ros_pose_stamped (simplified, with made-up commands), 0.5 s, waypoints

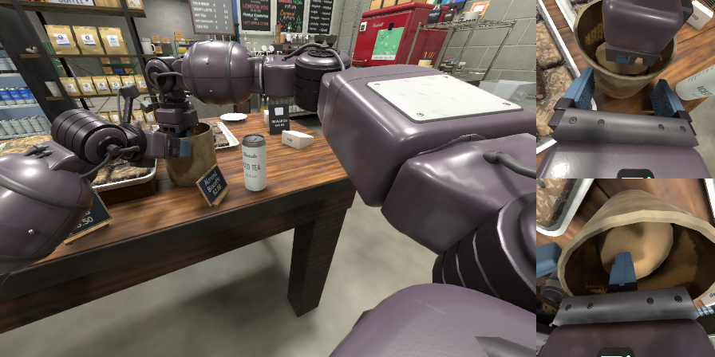R 739 -179 1129, 1 0 -100, 68 -74 0, 0. L 691 -129 1149, 57 -67 -47, -76 -65 -1, 88. Camera 195 -55 1339, 66 -52 -54, -61 -79 0
right_pose: {position: {x: 0.7393, y: -0.1791, z: 1.1288}, orientation: {x: 0.931, y: 0.364, z: 0.004, w: 0.001}}
right_gripper: {position: 0.0000}
left_pose: {position: {x: 0.6912, y: -0.1291, z: 1.1492}, orientation: {x: 0.776, y: -0.363, z: 0.470, w: 0.213}}
left_gripper: {position: 0.0880}

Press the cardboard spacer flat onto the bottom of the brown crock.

right_pose: {position: {x: 0.7417, y: -0.1810, z: 1.0931}, orientation: {x: 0.931, y: 0.364, z: 0.004, w: 0.002}}
left_pose: {position: {x: 0.6913, y: -0.1292, z: 1.1484}, orientation: {x: 0.776, y: -0.363, z: 0.469, w: 0.214}}
